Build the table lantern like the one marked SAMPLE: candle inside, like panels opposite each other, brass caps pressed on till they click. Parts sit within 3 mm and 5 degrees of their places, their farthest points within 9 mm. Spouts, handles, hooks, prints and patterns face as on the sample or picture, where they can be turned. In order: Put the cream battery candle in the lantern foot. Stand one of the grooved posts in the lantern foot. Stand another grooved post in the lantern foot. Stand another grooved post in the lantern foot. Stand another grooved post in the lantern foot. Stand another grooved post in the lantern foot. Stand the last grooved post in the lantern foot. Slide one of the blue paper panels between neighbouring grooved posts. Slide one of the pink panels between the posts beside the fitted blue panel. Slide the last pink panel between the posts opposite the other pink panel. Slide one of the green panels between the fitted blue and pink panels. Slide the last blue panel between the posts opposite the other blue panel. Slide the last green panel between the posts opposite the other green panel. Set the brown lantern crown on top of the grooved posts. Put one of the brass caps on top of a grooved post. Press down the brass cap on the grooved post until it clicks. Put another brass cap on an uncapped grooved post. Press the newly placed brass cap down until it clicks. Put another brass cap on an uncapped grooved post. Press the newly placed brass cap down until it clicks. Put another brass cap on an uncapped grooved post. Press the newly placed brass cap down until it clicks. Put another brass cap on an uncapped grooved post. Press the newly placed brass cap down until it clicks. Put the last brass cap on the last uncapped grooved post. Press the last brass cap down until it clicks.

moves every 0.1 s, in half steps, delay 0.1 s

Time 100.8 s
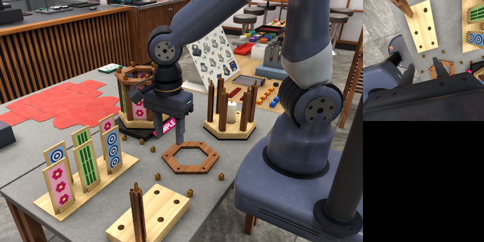C530 R493600395500600502414499552050e556484399

R450500402
R450502402497502501500
R456506413
R465510429
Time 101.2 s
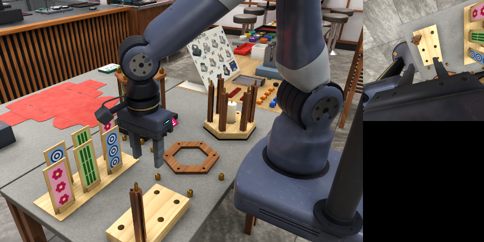C530 R482600373500600501415500552050e546488392

R476512450
R488514474
R497510492
R499506497
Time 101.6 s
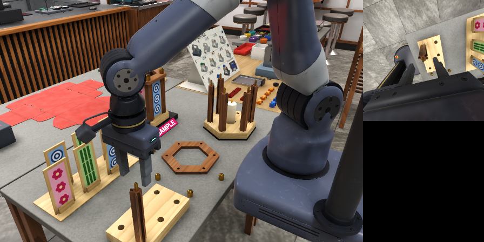C530 R478603364500600501415500552050e539491387

R500504500
hold
hold
hold
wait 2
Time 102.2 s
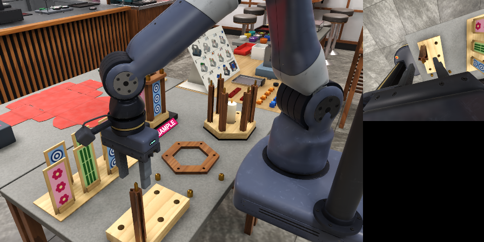C530 R478604364500600501415500552050e539491386

R503498503
hold
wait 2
R502510501
R502522501
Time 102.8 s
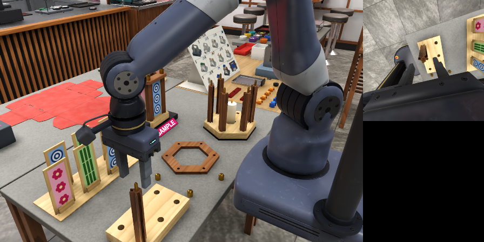C530 R478604364500600501415500552050e539491386

R502540501499500502500
R502552501
R502552501
R502540501
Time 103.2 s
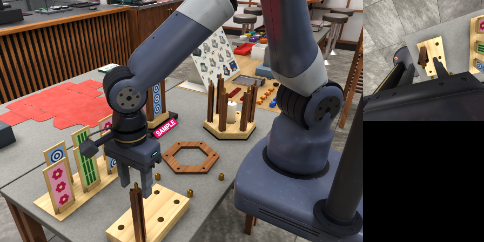C530 R478612364499600500415499552050e534494385

R502528501
R502516501
hold
hold
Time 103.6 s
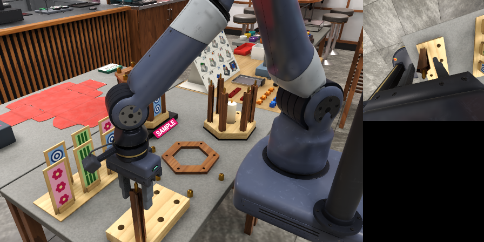C530 R478619363499600500415499552050e530496383

R501500503497500501460
R501500503498500499460
R502498501500500500460
R502498501500500500463
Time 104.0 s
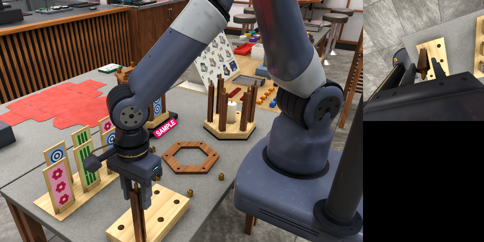C530 R478619364499600499415500552037e530496383

hold
hold
hold
hold
R502484501
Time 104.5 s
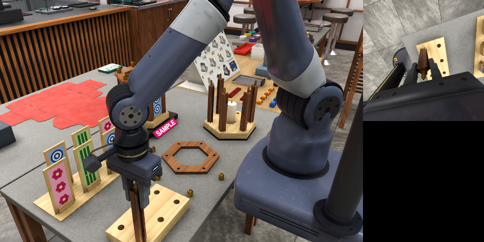C530 R478619363499600499415500552031e530496383

R503464503
R509436510
R517418523
R533424549
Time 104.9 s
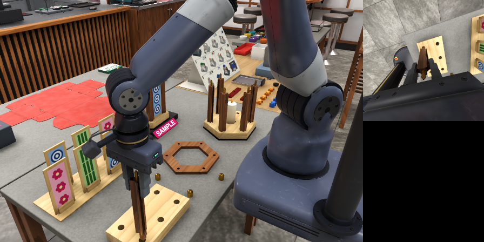C530 R479610365499600499415500552031e535493385

R548442572
R557460586
R559470591
R559472593
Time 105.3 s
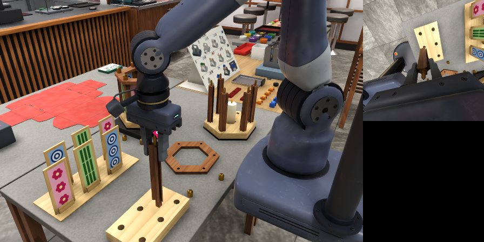C530 R489598380499600499415500552031e551486394

R560472596
R560472596503498499500
R558472595
R556472594
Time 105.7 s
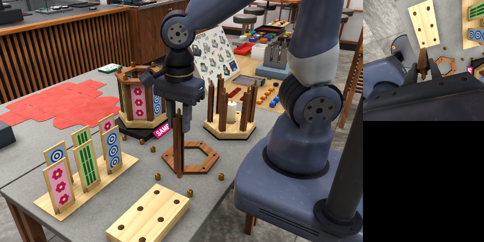C530 R501592401499600499414500552031e568483400

R557472599
R553472597
R551474596
R551474596
